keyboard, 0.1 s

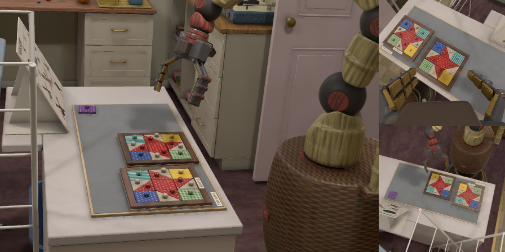R 6 637 1703, -28 91 -32, -74 1 68, 132. Camera 795, 3 39 92, 100 -8 0

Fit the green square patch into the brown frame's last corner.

esc
